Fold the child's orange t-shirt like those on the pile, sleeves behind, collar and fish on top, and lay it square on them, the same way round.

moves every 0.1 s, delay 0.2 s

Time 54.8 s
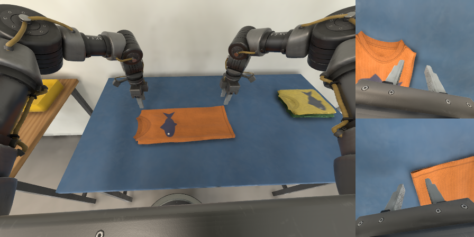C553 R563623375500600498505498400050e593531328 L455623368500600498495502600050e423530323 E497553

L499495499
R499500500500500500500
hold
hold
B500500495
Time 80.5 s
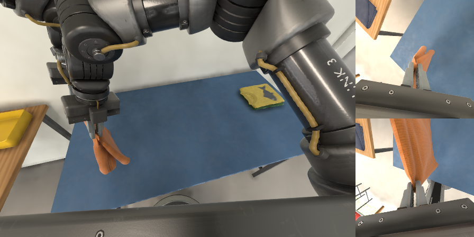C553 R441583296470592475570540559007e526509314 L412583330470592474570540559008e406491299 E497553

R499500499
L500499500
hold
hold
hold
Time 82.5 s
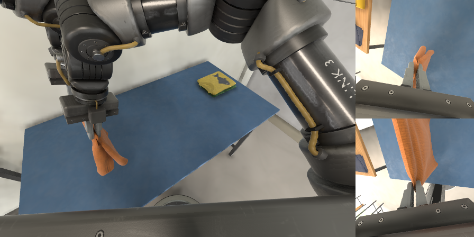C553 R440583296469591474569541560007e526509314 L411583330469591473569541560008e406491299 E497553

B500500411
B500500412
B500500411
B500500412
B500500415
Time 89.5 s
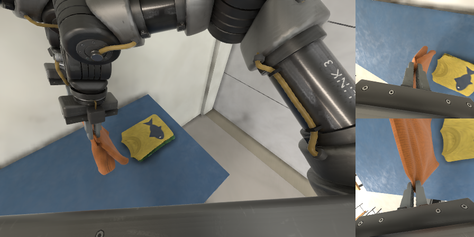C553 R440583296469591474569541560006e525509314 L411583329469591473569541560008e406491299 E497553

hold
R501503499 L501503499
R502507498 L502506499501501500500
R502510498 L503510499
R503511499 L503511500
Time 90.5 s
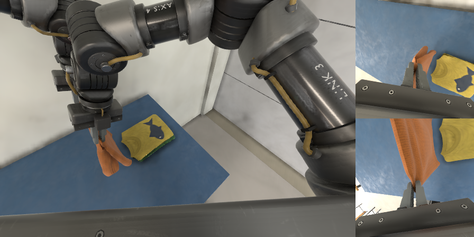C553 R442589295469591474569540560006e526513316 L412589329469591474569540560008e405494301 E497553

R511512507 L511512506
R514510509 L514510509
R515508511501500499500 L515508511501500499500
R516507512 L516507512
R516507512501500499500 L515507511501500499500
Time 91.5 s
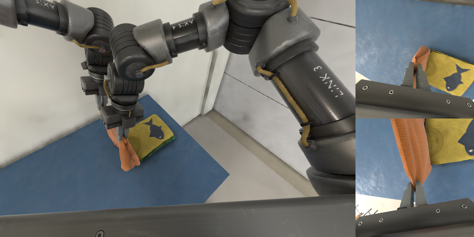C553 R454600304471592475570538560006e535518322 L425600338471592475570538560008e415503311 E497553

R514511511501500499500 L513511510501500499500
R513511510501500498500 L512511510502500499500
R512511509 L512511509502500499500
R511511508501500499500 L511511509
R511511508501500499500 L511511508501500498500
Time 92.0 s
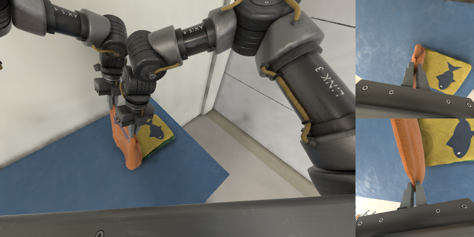C553 R461605309473593476571536561006e540520325 L432605343472593477571536560008e420508315 E497553

R510510508501500499500 L511510508e509507504
R509510507501500499500 L509510507e509506504
R508509505501500499500 L508509506501499499500
R508508505501500499500 L507508505
R507507505501500499500 L506507505501500499500
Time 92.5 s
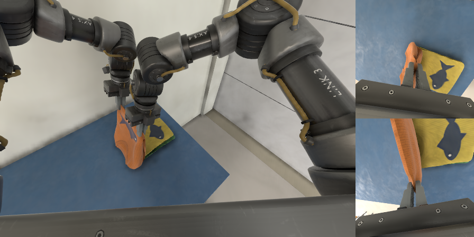C553 R466611314474594478571534561006e543523326 L437611347474594478572534561008e425513317 E497553

R505505504 L505505504
R503503502
L501501501
L500500500
hold
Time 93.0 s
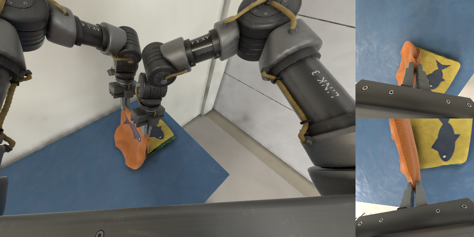C553 R469614316475595479572533562006e545524327 L440614350475595479572533561008e427516319 E497553

hold
hold
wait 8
R502502502 L502502501
R504504503 L504504503
R506506505501500499500 L506507505501500499500
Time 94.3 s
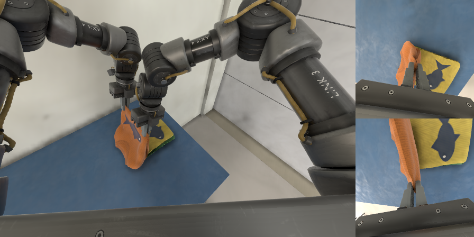C553 R469614316475595479572533562006e545524327 L440614350475595479572533561008e427516319 E497553

R508508506 L508508506
R509510507501500499500 L509510506501500499500
R509512507501500499500 L509511507501500499500
R510513508501500498500e502502501 L510513509502500498500e503517505
R511514509502500498500 L511514509e504519506
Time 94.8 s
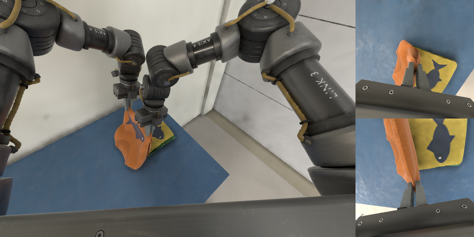C553 R472617318476595480572531562006e546526328 L443617352476595480572531562008e430519320 E497553

R512514510502500498500 L511515509502500498500
R512515509 L512515510
R513516510501500498500 L513516510502500498500
R513517510502500498500 L513516510
R513517510502500498500 L512517510502499498500
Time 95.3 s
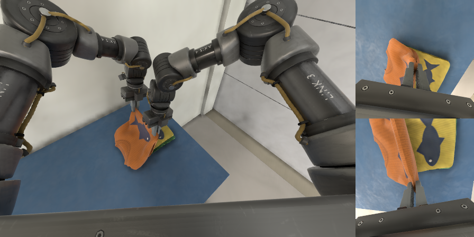C553 R477625323479596482573528563006e548528329 L448625357479596482573528562008e433527323 E497553

R512517510502500498500 L512517510502500498500
R512516510 L512517510502500498500e508521503
R511516509502500498500 L512516510502500498500
R511516509 L511516509
R510515509502500498500 L511515509502500498500
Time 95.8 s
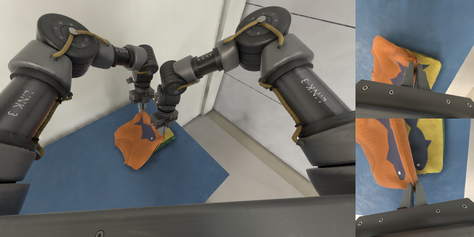C553 R483633328482597484574524563006e549533330 L454633362482597485574524563008e439536325 E497553

R511514508 L510514508502500498500
R510512508502500498500 L509512508502500498500
R508511507502500498500 L509511507e509516501
R507510506 L507510506502500498500e506516500
R506508505501500498500 L506508505e503511500
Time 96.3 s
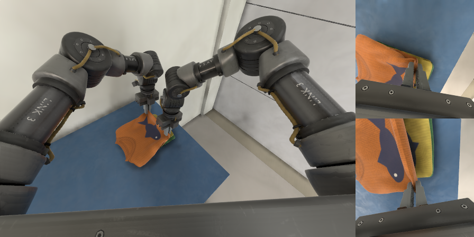C553 R488640332484598487574520564006e551537331 L459640366485598487574520564008e444543325 E497553

R505505505 L504506504e504506500
R503505501 L503505501
hold
hold
L500500500
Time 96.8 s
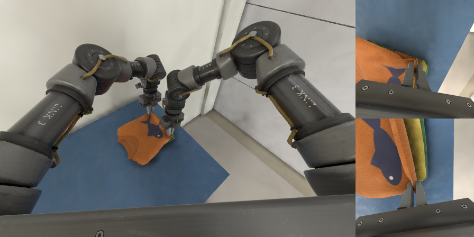C553 R491644335487598489575518564006e550539331 L462644368486598489575518564008e447549325 E497553

hold
R499499499 L499499500
R498497498 L498497498
R497495497 L497494497
R496493496 L496493496
R495492495500500501500 L495492496
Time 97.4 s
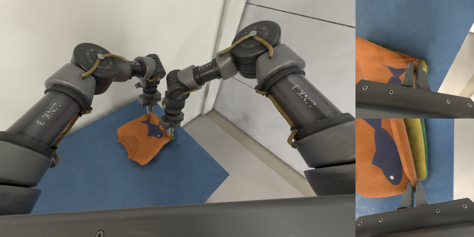C553 R491644334487598489575518564006e550539331 L461644368486598489575518564008e446548325 E497553

R494491495 L494491495499500501500
R494490495499500501500 L494490495
R493489494 L494490494
R493489493499500501500 L492489493499500501500
R491488493 L492488493
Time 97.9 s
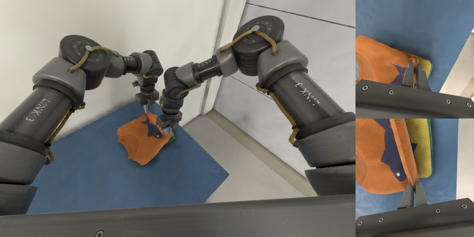C553 R488639332486598488575519564006e549537331 L459639366485598488575519564008e442544325 E497553

R491487493499500501500 L492487493499500501500
R491487492 L491486493
R491486492499500501500 L490486492499500501500
R490485491 L490486491
R490485491499499501500 L490485491499500501500
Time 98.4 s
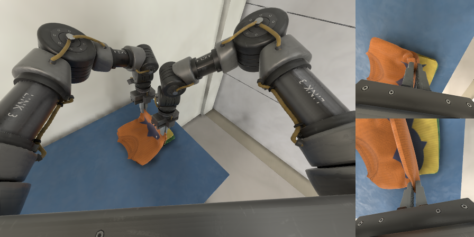C553 R484633328484598487574521564006e548533330 L455633362484598487574521564008e436538325 E497553

R489485490499499501500 L490484491
R489485491499500501500 L489484490499499501500
R489484490e495488496 L489484490499499501500
R489484490500500501500e494487495 L488484489498500501500
R488484490500500502500 L488483490498500500500e490480494
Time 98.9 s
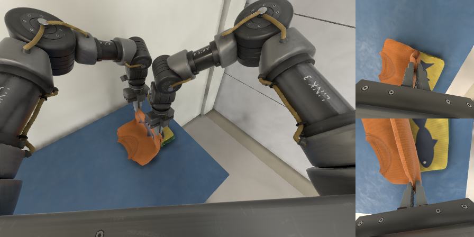C553 R478626324482597485574523564006e546529329 L449626358483597485574523564008e429532324 E497553

R487484489 L488484489e490477493
R487483489500500502500 L488483489498499500500e488481493
R488484489 L487484489
R487484490500501502500 L487483490498500500500
R487484490500501502500 L487484489498500500500
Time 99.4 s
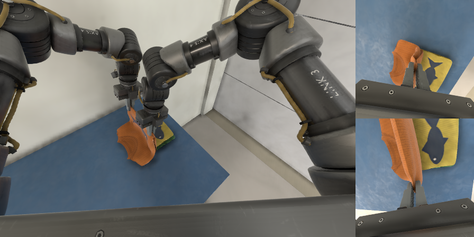C553 R472617319480597485573525564006e543523327 L443617353482597483573525563008e423523321 E497553

R487484490501501502500 L488484489497499500500
R488485489501500502500 L488485489497499499500
R487485489501500503500 L488485488497499499500e491482491
R487485490502501503500 L488485489497499499500e493480490
R487485491502501503500 L489485489496499499500
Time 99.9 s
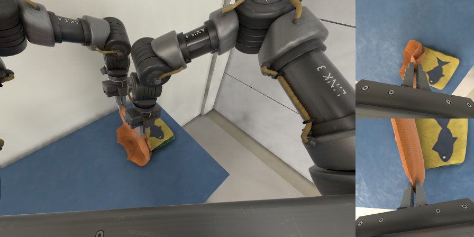C553 R466609313477596486573527563006e541519324 L437609347483596479573526563008e415517317 E497553

R488485490502501503500 L489485489496499498500
R488486491502501504500 L489486490496499498500
R488486491503501504500 L488486490496499498500
R488487491503501504500 L489486490496499498500
R489487492502501503500 L490487490496498498500
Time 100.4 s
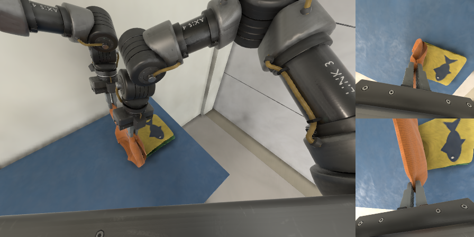C553 R460602309471595491573529563006e539515322 L431602342487595473573528562008e411510313 E497553

R489487492502501503500 L491487490496498499500
R489487493502501503500 L491487491496499499500e498487492
R490488493503501504500 L491488492496499498500e500484491
R491488493503502504500 L492488492496499498500
R492489493502502503500 L493489492497499498500
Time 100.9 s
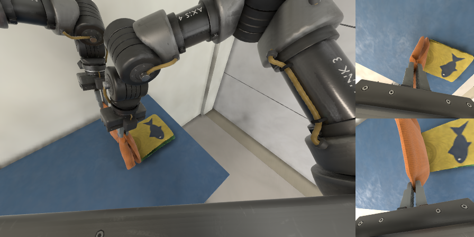C553 R454596305466594495572530562006e536511320 L426596337490594466572530562008e407506309 E497553

R491490494502501503500 L493489492497499498500
R491490495502501503500 L492491493497498498500
R491491495503501502500 L493491493497498498500
R493492495502501502500 L494492494498499499500
R493493495502501502500 L495492494498500499500
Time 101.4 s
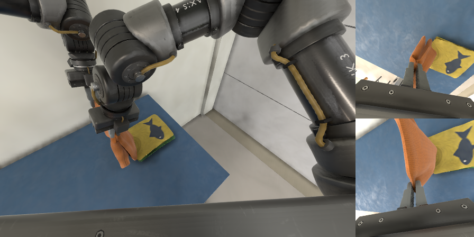C553 R450591302460592500572531562006e535508318 L423591333494592461572531562008e405501306 E497553

R494494496502500502500 L495494495498499499500
R495495497502500501500 L496495496498499499500
R495495498501501501500 L496495496498499499500
R496496498501501501500 L497496497499500499500
hold
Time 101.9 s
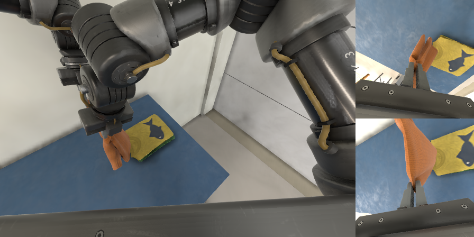C553 R446588300458591504572531562006e532506315 L420588331497591458572531562008e403500304 E497553

hold
hold
hold
hold
hold
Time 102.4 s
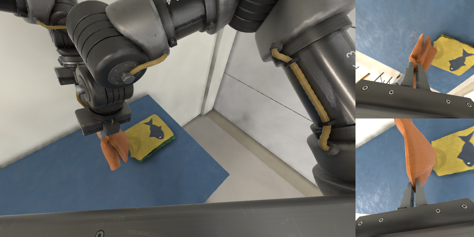C553 R446587299458590504572531562006e531505315 L419587330497591458572531562008e402499303 E497553

hold
hold
hold
hold
hold
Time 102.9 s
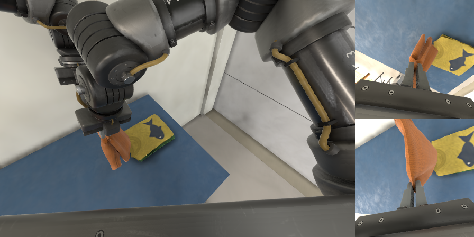C553 R446587299458590504572531562006e531505315 L419587330497591458572531562008e402499303 E497553

hold
hold
hold
hold
hold
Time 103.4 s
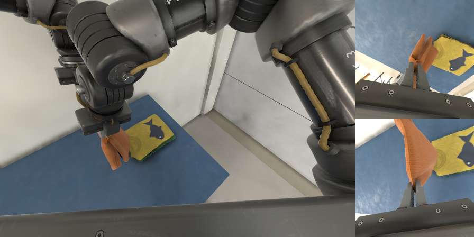C553 R446587300458590504572531562006e531505315 L419587330497591458572531562008e402499303 E497553

hold
hold
hold
hold
hold
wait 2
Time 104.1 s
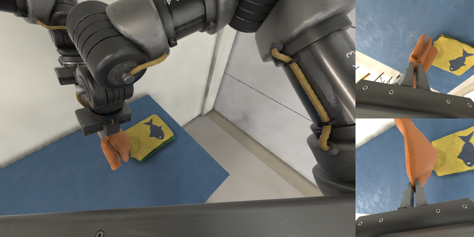C553 R446587299458590504572531562006e531505315 L419587330497591458572531562008e402499303 E497553

R499500499500500501500 L499500498499499500500
R497501498500500502500 L497501497498499500500
R496502496500500503500 L496503496497499501500
R495503496499500503500 L495503496497500501500e506499502
R494504495499501504500 L495504496497500502500e508498501
R494505495499501504500e498505502 L494504495497499502500e507498502
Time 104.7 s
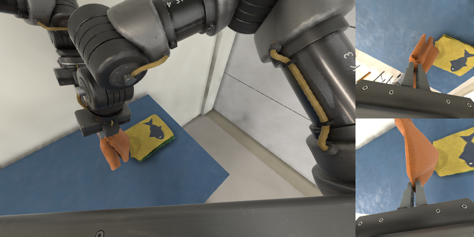C553 R445587299456590505572532562006e531506315 L418587329498590456572533562008e402500304 E497553

R495506495499501504500 L495506494496499501500
R494507496499501504500 L495507495496499501500
R494510496499501504500 L495509496496499502500
R495511496499500504500 L495510496497499502500
R497512497499500503500 L496512496497500501500
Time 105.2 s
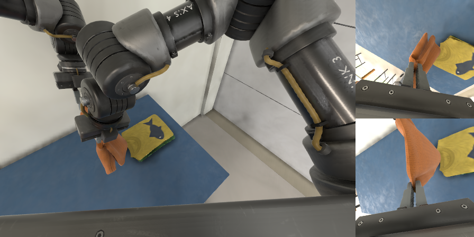C553 R442590297450587504570538560006e530509317 L416590327496587450570538560008e405500306 E497553

R498512498500500503500 L498513497498500501500
R502512501 L502512501
R507511506501500500500 L507511505500500499500
R511508509501501498500 L511508509501500498500
R512504510502500498500 L513505510502500498500
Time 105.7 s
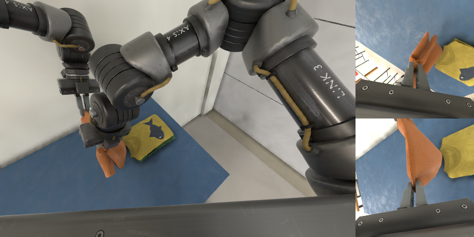C553 R440596295446584503568542560006e530515319 L414596326495584447569542559008e406505308 E497553

R513502510502500498500 L513502511502500498500
R514502511502500497500 L514501511502500498500
R515502512502500497500 L514502512502500498500
R514503512502500498500 L514503511502500497500
R514504511502500498500 L514504511502500497500
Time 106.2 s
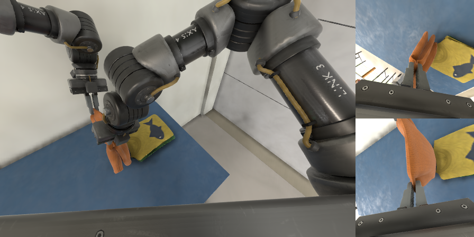C553 R446599300449586506570538560006e533515321 L420599331497586449570538560008e408507311 E497553

R514505511502500498500 L514505511502500498500
R513506510502500498500e509497502 L514506510502499498500
R513507510502500498500 L513507510502499498500
R512506510502500498500 L512507510502500498500
R512507510501500498500 L512507510
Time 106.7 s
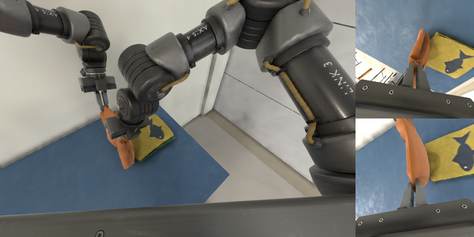C553 R453601306452587508571533562006e538515322 L427601336501587452572533561008e412510313 E497553

R512507509501500498500 L512507509502500499500
R511508509501500498500 L511508508502500498500
R510508508501500498500 L510508508
R509508507501500498500 L509508508502500499500
R509508507 L509508508
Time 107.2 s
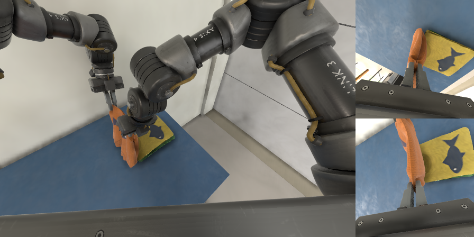C553 R459605311455589511572529563006e541516324 L433605341503589454573529562008e414514316 E497553

R509508507500500498500 L508508507502500499500
R509508506500500498500 L508508506
R508508506 L507508506502500499500
R506507505501499499500 L506507506
R506507505 L506506505502500500500
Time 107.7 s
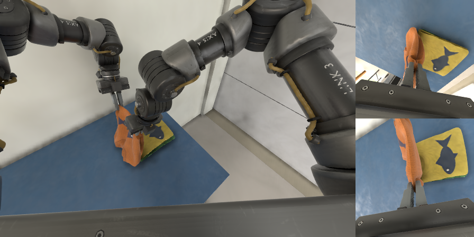C553 R463609315458590511573526563006e544518325 L437609345505590456573527563008e417518318 E497553

R505506504500500498500 L505506504
R505506503 L505506503501500500500
R503504502 L503505503501500500500
R503504502 L503504503
hold
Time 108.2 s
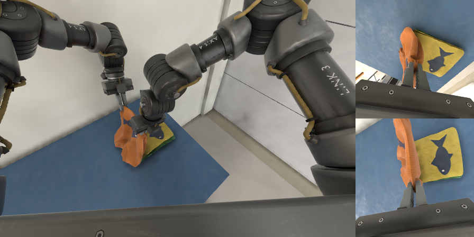C553 R466612317460591511574525563006e545520326 L440612347505591458573525563008e419521319 E497553

hold
hold
hold
hold
hold
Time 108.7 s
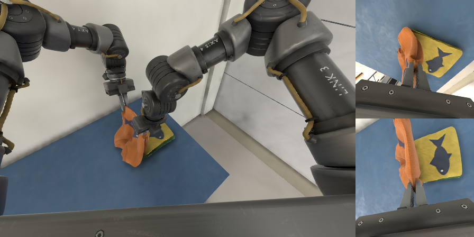C553 R467614318460591511574525563006e546521327 L441613348505591459573525563008e420521320 E497553

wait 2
R502502501500499499500 L501502501501501500500
R503504502499499498500 L502504502502501500500
R505505503498499498500 L504505504502501501500
R506506504498499498500 L505506505503500502500
R508508505498499497500 L507508506504501502500
